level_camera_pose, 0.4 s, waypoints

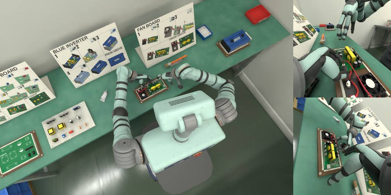R 107 1091 475, 0 100 0, -96 0 28, 81, tips 13 -10 103, 18 89 104, 3 90 105. L -3 1155 468, 42 70 -58, -83 3 -56, 6, tips 15 -26 91, 15 -52 92, 5 -36 62. Base. Camera 1177, -1 95 32, 100 1 0
R527773369500600500404500528081t500500500i500500500m500500500 L499789367542570442417503444006t500500500i500500500m500500500 B500500500

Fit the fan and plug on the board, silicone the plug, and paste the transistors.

R527773369501600500404500528081 L499787367530585456415503447006m500500501
